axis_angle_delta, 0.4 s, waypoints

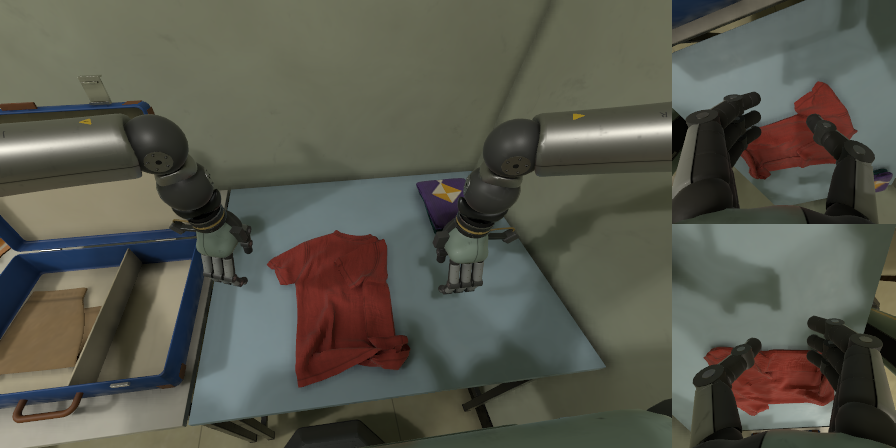R 429 -288 900, -1 -1 -100, -100 1 1, 53, tips 0 -36 145, 23 35 147, 0 35 147, -23 35 147. L 499 155 910, 5 -10 -99, 93 -36 8, 53, tips 0 36 145, 23 -35 147, 0 -35 147, -23 -35 147. Base. Head -7 49. Camera 132 -10 1431, 65 -8 -75, -12 -99 0

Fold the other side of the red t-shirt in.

right position: 0.7 0.4 0.0; rotation: -0.11 -0.99 -0.01 0.9; gripper: 5.6; thumb: 0.0 -0.2 0.0; index: 0.0 0.1 0.0; middle: 0.0 0.0 0.0; ring: 0.0 0.1 0.0
left position: -0.6 -0.4 -0.1; rotation: 0.01 0.07 1.00 1.0; gripper: 5.3; thumb: 0.0 -0.1 0.0; index: 0.0 0.1 0.0; middle: 0.0 0.1 0.0; ring: 0.0 0.1 0.0
base: 0.0 0.0 0.0
head: 0.1 -0.1
